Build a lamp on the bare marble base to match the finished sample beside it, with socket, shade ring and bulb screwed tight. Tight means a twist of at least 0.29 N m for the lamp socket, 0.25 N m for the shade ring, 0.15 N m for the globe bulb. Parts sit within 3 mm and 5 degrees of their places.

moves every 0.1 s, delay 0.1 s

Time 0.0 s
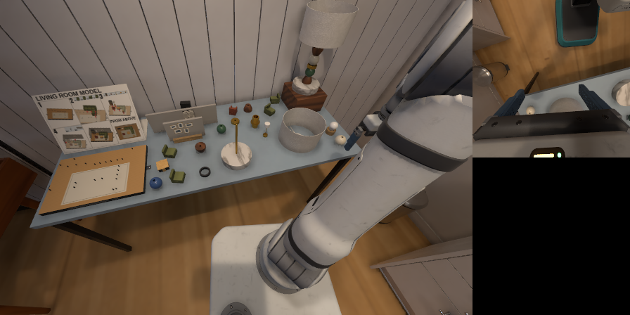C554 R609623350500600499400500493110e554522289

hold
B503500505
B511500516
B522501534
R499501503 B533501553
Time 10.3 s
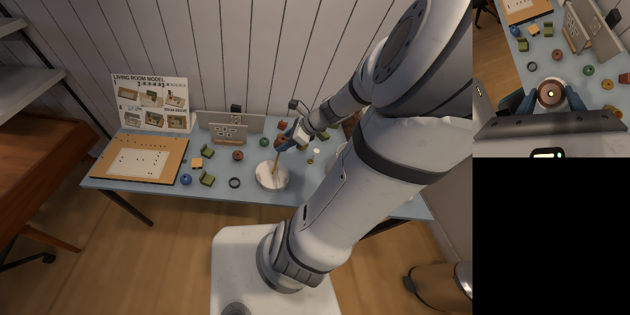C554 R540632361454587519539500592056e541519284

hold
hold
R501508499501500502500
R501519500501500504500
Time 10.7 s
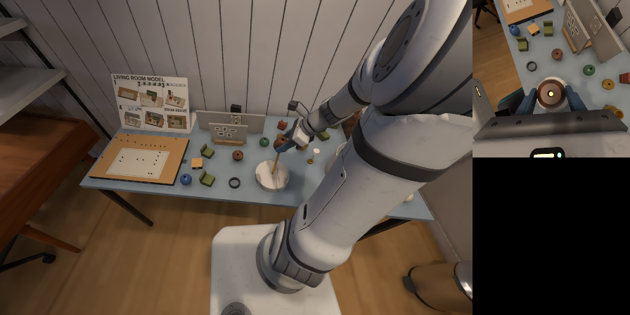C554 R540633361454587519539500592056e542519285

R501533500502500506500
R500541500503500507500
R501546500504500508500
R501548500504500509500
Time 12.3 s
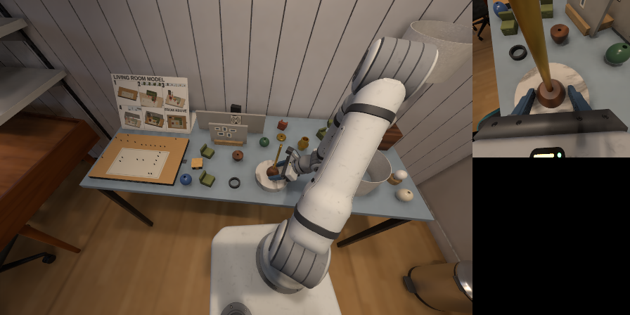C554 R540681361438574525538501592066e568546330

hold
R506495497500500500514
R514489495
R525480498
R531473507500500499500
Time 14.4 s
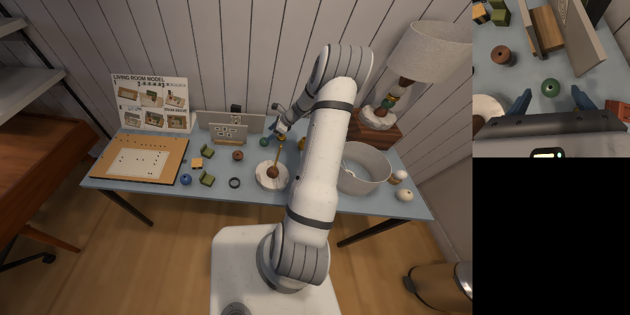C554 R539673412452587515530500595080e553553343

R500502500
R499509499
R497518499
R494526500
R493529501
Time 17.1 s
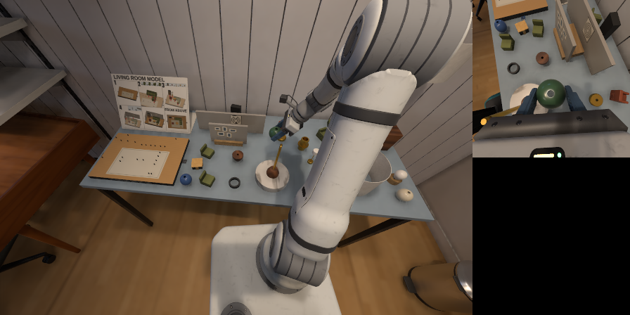C554 R539641383452587514527499596054e548529312

R501453455
R501460460500498500500
R501476468
R500493475
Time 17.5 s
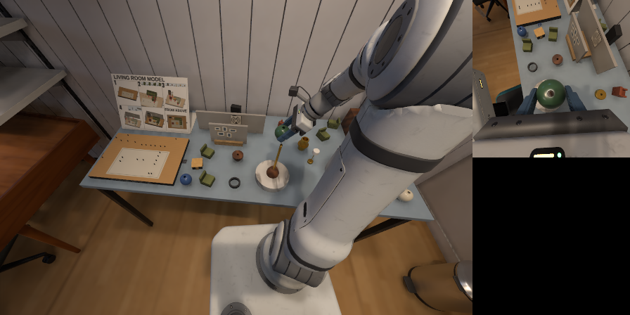C554 R540624365452587513524499597054e542520288

R500505486499499501500
R501509495
R501507500
hold
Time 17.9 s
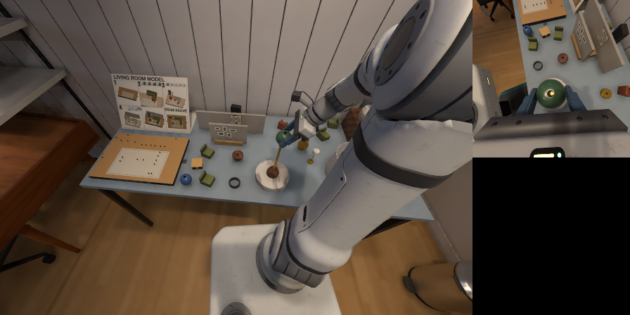C554 R540625360451586512524500597054e541519283

hold
hold
R500500500
R500502500
R500504500
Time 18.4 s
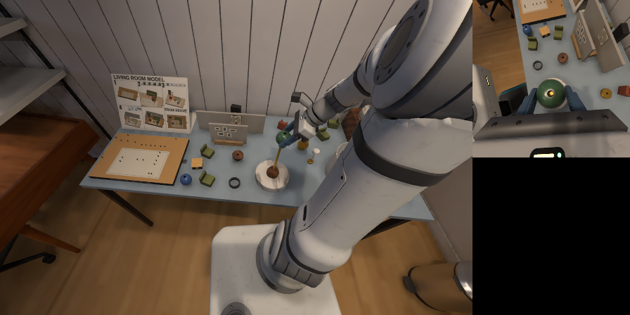C554 R540626360451586512523500597054e541519284

R500506500
R500505500
R500505500
R500505500
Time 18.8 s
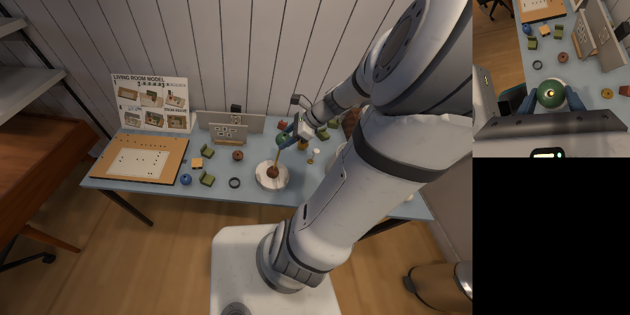C554 R540628360451586512523500597054e542519285

R500505500
R500504500
R500504499
R500504499
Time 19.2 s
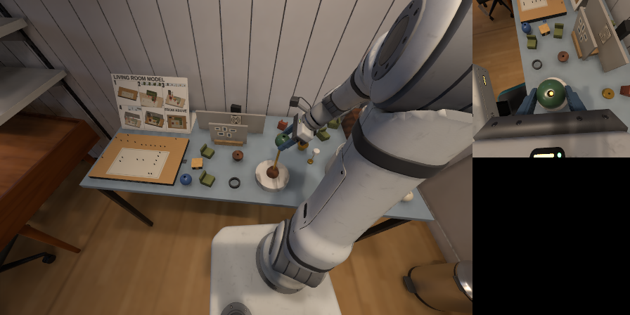C554 R540630360451586512523500597054e542520286

R500503500
hold
hold
hold
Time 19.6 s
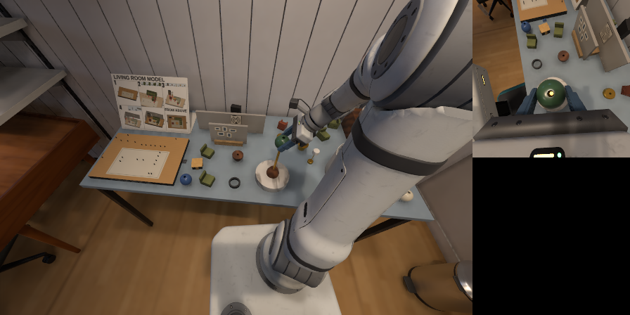C554 R540631360451586512523500597054e543520287

R500508500500500501500
R500519500501500503500
R500533500501500505500
R500541501502500507500
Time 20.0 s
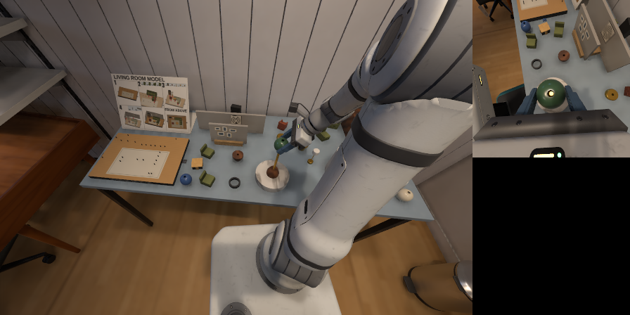C554 R540636360449585512523500597054e544521290

R500546500502500508500
R500547500502500508500
R500544500502501507500
R501539500502500506500
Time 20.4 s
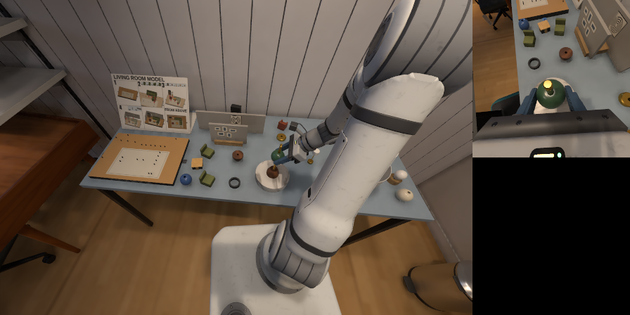C554 R539655360440578514523500597054e553527307

R501532500502500504500
R501525500501500503500
R501517500
R501511500500500500510
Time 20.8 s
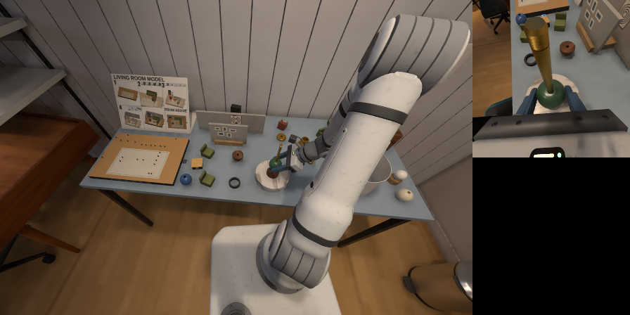C554 R539667360435574516523500597054e562536320

R501505500
hold
hold
hold
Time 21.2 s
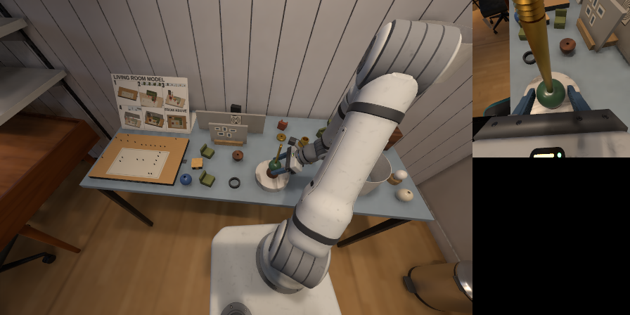C554 R540669360435575516523500597064e563538322

hold
R506495498500500500514
R514489496
R526479496
R534471499500502500500
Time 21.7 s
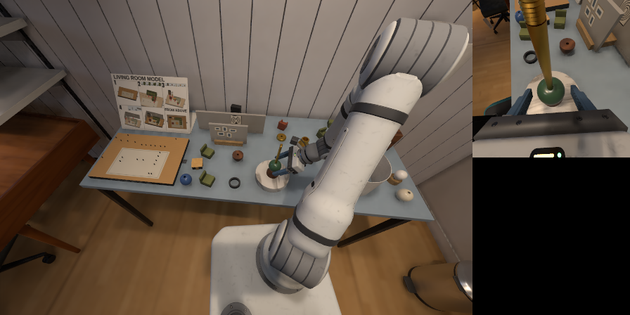C554 R542667360435575516523500597078e564537320

R533463515499509498500
R525462534499516497500
R517480553498523496500
R513503564497528496500
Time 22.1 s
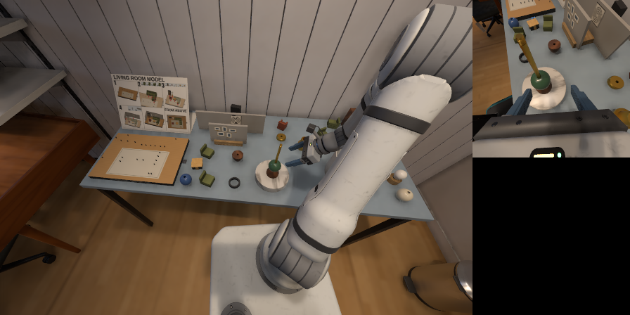C554 R554654366439576523535500594078e562531310

R512522567497531495500
R510530565496533495500
R510534562496533495500
R511535560496532496500
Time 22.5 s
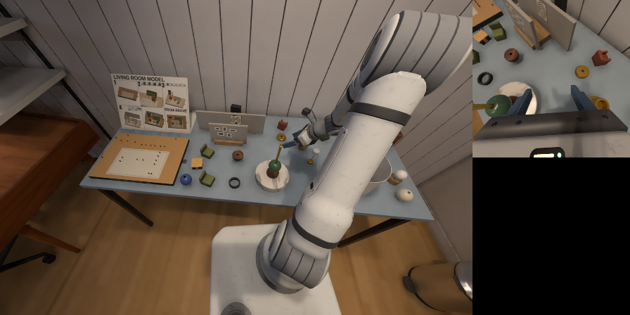C554 R559659392458581540569501572078e560535320

R510535554496528497500
R507532546496523498500
R505528536497518498500
R503523527498513498500
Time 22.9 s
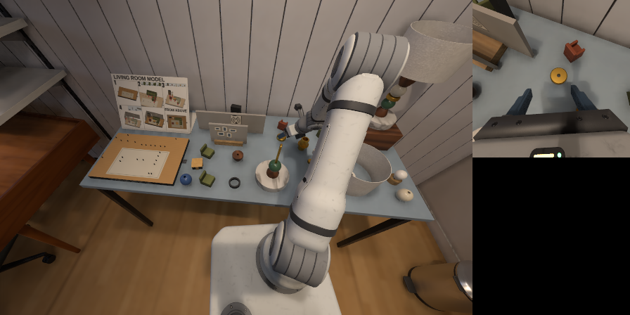C554 R563673414478586547592501540078e558547335

R501518516499507499500
R500513508
R500507503
hold
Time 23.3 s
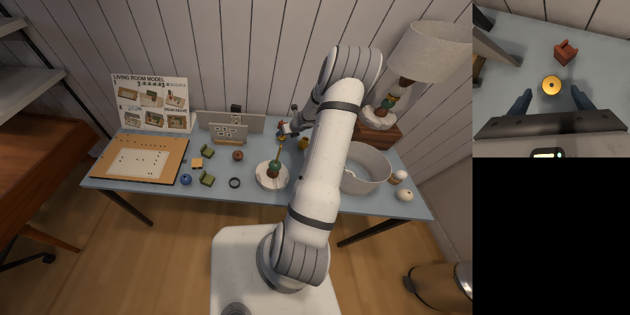C554 R563681422485587547596501529078e557553342

hold
hold
R499505503500501500500
R498511505
R498517507
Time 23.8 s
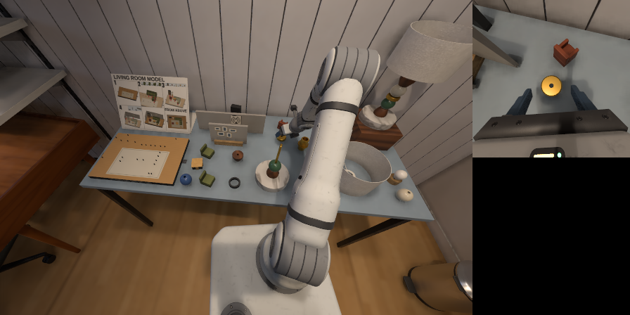C554 R563682423486587548596500528078e557555343

R498519507
R498517507
R498513506501500500465
R499508504
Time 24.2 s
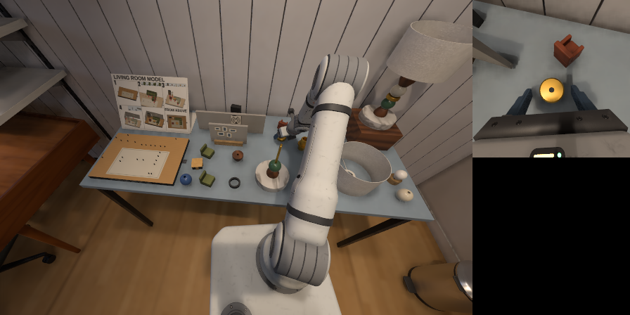C554 R562689425486587547596500528078e557560348

R500505502
hold
R500501500
hold
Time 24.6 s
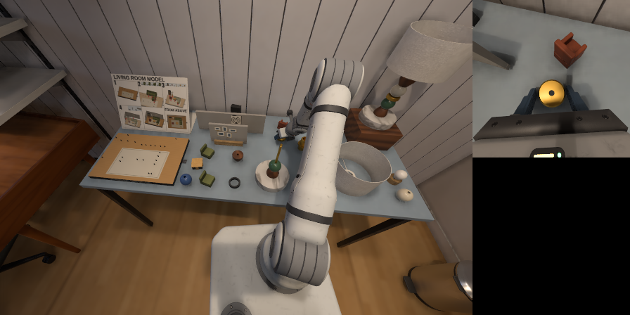C554 R562692427486586548596500528055e557563349

R500500500
hold
hold
R501492499
R501483496
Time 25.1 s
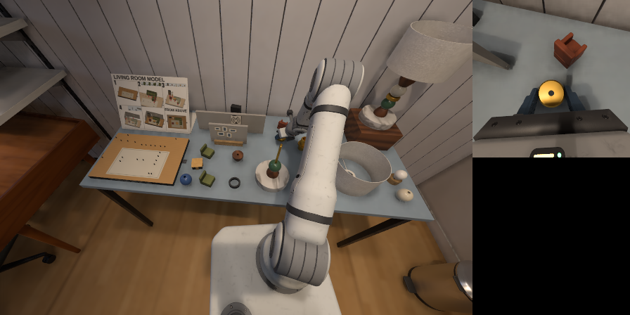C554 R562692427486587548596500528052e557563349

R499468490500499500500
R497458482500498500500
R492450473500492500500
R488448463500485500500
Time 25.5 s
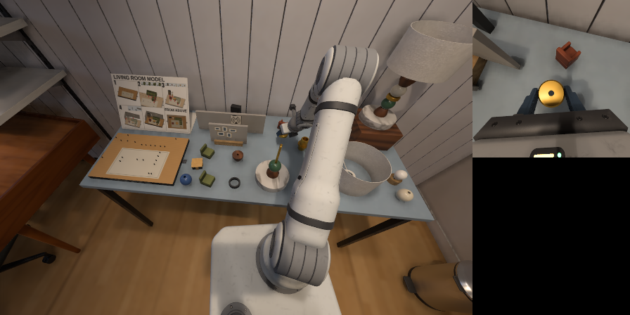C554 R561678422485586548595500530052e556554343

R484449456499479500500
R482452453499476500500
R481454451499474500500
R480455450500473500500
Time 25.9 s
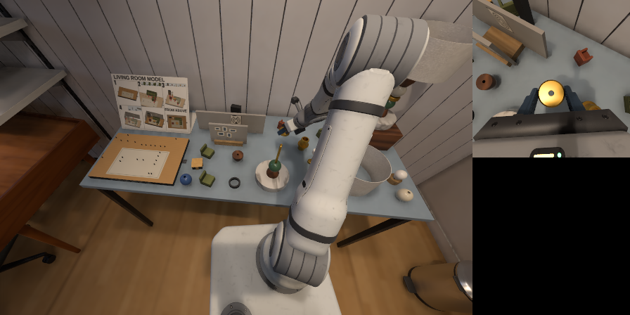C554 R555658404472587542583500556052e553537325

R480455449500472500500
R481455449499472500500
R481455449499473500500
R482456450499474500500
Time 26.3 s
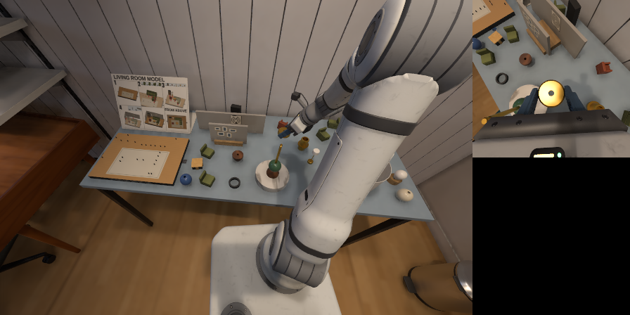C554 R548639384459587529556499583052e549526305

R483461453499478500500
R485468458499482500500
R488483467499486501500
R491498475499490501500
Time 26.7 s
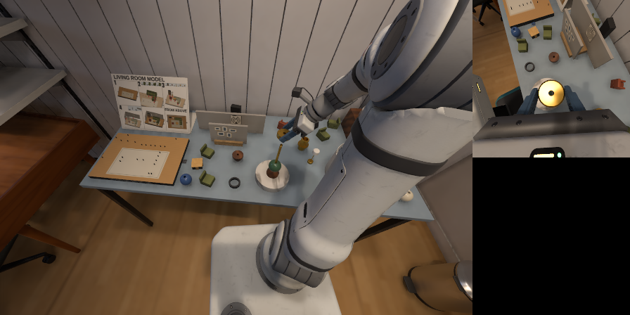C554 R542625365453587516531499595052e542520287

R495508487499494501500
R498509495
R500506499
R500503500
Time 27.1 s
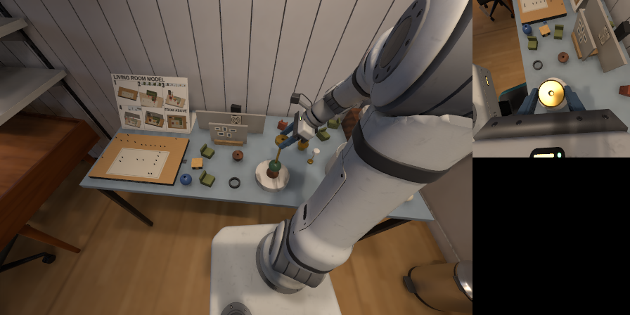C554 R540627360451587511524501597052e542519285

hold
hold
hold
R500501500
R500504500
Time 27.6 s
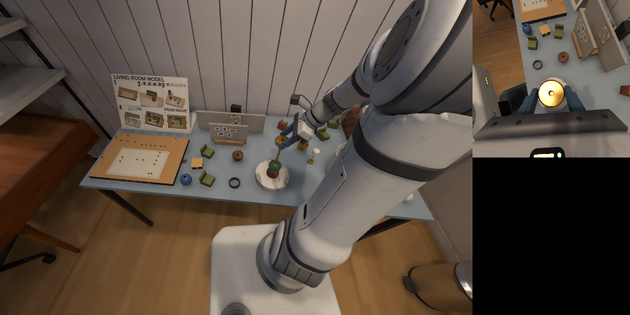C554 R540628360451587511524501597052e542519285

R500505500501500500500
R500505500
R500504500
R500504500
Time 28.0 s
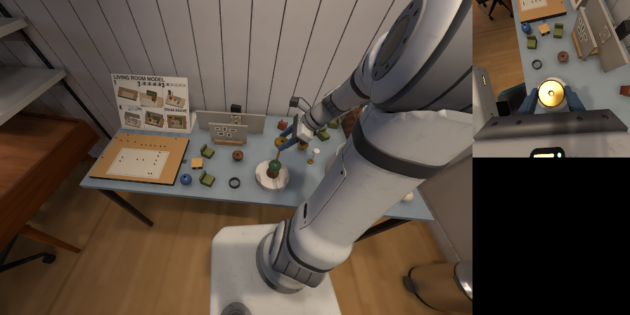C554 R540630360451586512524500597052e542520286

R500505500
R500505500
R500505500
R500504500
